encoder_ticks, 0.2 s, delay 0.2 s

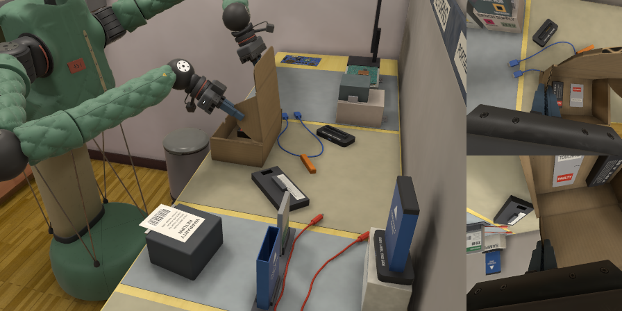R joints 85 48 -82 119 38 -68 66, 841 -136 169, 82 16 -55, -20 98 -1, 3. L joints 119 36 -113 108 -97 68 70, 828 102 197, 46 0 -89, -3 -100 -2, 3. Torso joints 628. Base. Camera 1277 -1111 711, -36 76 -54, 91 41 -4
3017,2598,1120,3399,2485,1271,2800,3,3397,2458,762,3271,950,2824,2850,3,628,0,0,2048

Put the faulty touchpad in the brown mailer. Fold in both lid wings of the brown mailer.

2991,2571,1106,3431,2331,1177,2944,1,3408,2444,740,3325,840,2840,3052,1,627,0,0,2048
